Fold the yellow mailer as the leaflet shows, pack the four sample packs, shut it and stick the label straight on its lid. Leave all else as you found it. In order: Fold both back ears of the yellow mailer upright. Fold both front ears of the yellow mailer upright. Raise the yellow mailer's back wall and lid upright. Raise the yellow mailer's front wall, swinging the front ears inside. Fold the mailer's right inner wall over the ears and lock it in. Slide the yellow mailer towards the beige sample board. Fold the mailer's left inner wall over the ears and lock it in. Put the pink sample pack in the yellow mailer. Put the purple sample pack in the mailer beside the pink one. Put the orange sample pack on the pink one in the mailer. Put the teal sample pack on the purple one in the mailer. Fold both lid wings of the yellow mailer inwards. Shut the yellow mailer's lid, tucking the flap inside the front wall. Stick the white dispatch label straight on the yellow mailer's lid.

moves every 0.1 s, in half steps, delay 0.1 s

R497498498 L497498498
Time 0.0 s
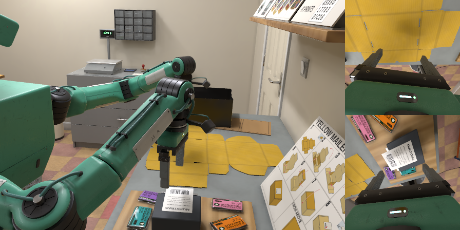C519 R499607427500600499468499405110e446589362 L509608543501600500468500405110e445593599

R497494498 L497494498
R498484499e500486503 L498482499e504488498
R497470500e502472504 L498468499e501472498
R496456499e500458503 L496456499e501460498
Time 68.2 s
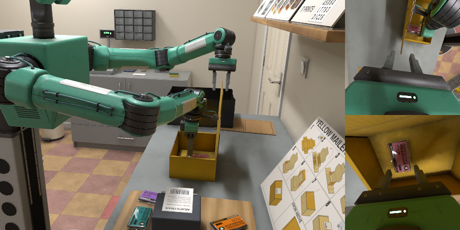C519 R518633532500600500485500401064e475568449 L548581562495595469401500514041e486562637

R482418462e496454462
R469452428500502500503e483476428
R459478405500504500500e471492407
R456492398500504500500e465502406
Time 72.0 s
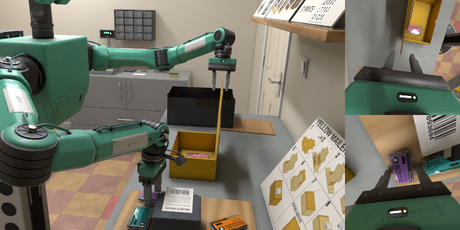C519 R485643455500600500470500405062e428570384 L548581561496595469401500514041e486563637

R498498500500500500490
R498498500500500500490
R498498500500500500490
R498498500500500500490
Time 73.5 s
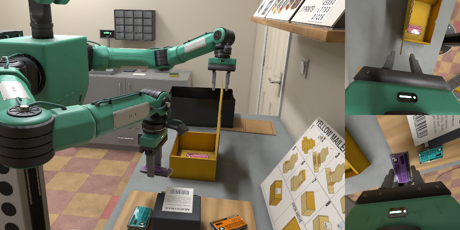C519 R487620459500600500471500404048e431561384 L548581561496595469401500514041e486563637

R554494591500492500500
R552498591500492500500
R553498591502492498500e575502578
R553498591502492498500e572496584
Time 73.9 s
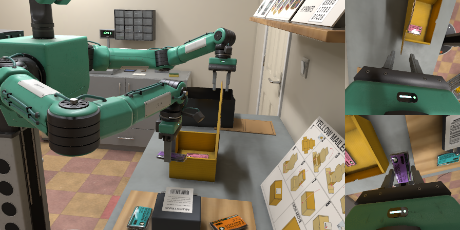C519 R499618477499600499476499403048e449561399 L548581562495595469401500514041e486563637

R555498591500492498500
R554498589500492500500
R552502587502492500500
R542528574502492498500
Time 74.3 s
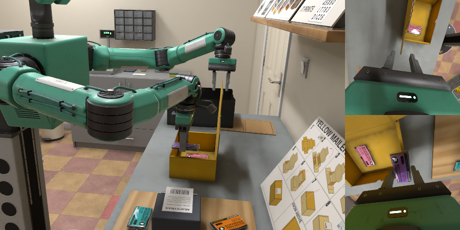C519 R511618497499600499482499402048e463561417 L548581562496595469401500514041e486562637

R531556556
R516582528e512542537
R505596505e500546516
R499592496
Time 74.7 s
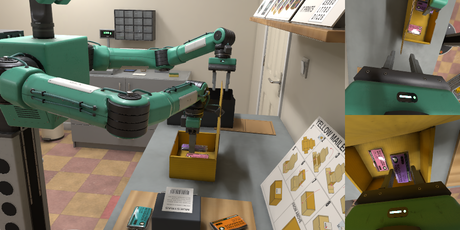C519 R518629510499600500485500401048e470567430 L548581562495595469401500514041e486562637

R497576496
R498546498
R498518498500500500516
hold
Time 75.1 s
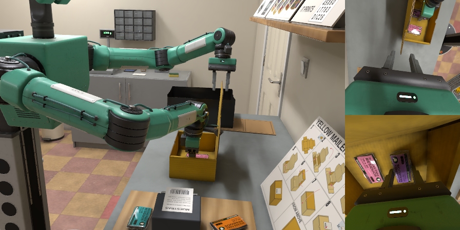C519 R518645509500600500486500401048e469575432 L548581562495595469401500514041e486562637

hold
hold
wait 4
R497498496
hold
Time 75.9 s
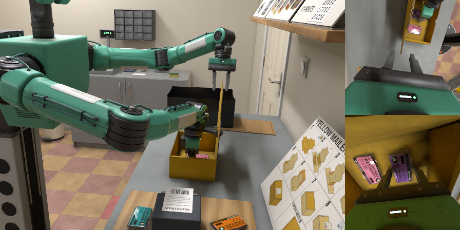C519 R518645509500600500486500401064e469575432 L548581562495595469401500514041e486562637

R496498499
hold
hold
R498454498
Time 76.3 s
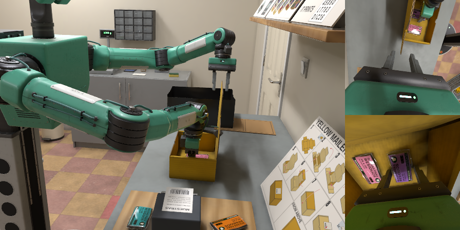C519 R518645509500600500486500401064e469575432 L548581562495595469401500514041e486562637

R498410498e505454491
R500390498e507444495
R495398493500496500503e503452491
R493418465500488500500e491460471
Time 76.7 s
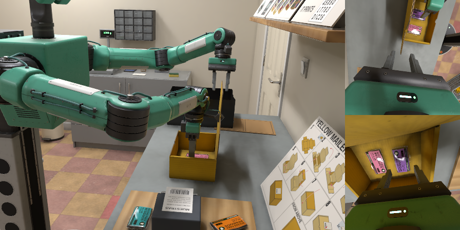C519 R518628509500600500486500401064e469567430 L548581562495595469401500514041e486562637

R489446431500480500500e478474449
R490472406500474500500e465488433
R486488397500470500504e458492427
R484498395500468500500e454494428
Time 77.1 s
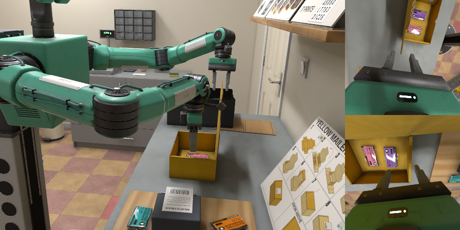C519 R517618494500600500502500400071e465561419 L548581562496595469401500514041e486562637

R486496395500468500500
R488496395500470500500
R490496396500470500503
R500498397498470500500
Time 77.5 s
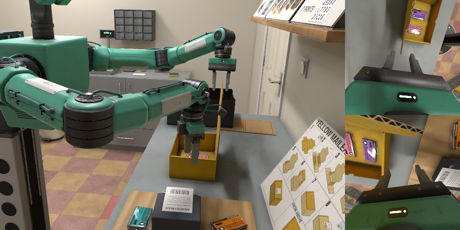C519 R514617472500600501525500403074e453560403 L548581562495595469401500514041e486563637

R515500399498472500500e464494465
R533502402500476500500
R546502408500478500500
R556502415498480498500
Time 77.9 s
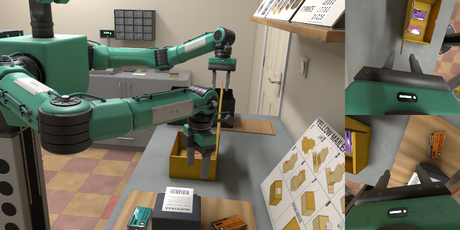C519 R520618448499600501545501411074e444559394 L548581561496595469401500514041e486562637

R560500418498482498500
R562504420500482498500
R557514424500484498500
R540546447500490498500e519516519
